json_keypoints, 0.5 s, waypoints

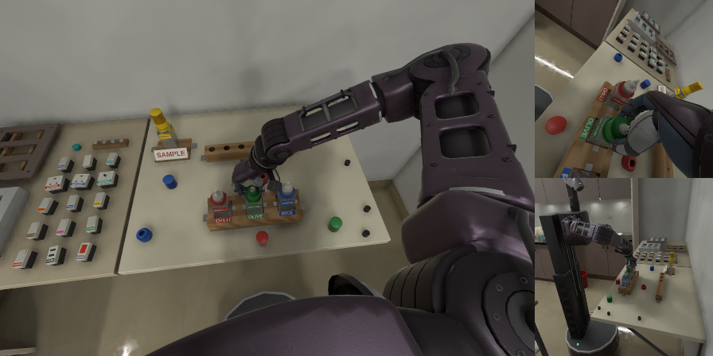R 405 -79 133, -9 -17 -98, 44 88 -19, 29, tips 11 16 105, 20 58 105, 5 58 104, -9 36 47, -18 35 43. Base. Head -19 58. Camera 116 -24 656, 51 -17 -84, -32 -95 0
{"arm": {"points": [416.7, -58.9, 251.1, 394.5, -100.6, 138.0, 416.3, -57.3, 128.6], "thumb": [11.3, 16.0, 104.5], "index": [20.4, 58.5, 105.1], "middle": [4.7, 57.6, 104.2], "ring": [-8.9, 36.1, 47.2], "little": [-18.3, 34.7, 43.0]}, "base": [0.0, 0.0, 0.000], "head": [-0.325, 1.004]}

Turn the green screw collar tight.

{"arm": {"points": [416.9, -57.8, 246.9, 393.3, -102.8, 134.8, 417.6, -55.1, 123.8], "thumb": [11.3, 12.6, 104.7], "index": [20.5, 62.7, 105.2], "middle": [4.6, 61.8, 104.2], "ring": [-9.1, 36.3, 47.2], "little": [-18.0, 34.7, 43.0]}, "base": [-0.1, 0.1, 0.000], "head": [-0.323, 1.005]}
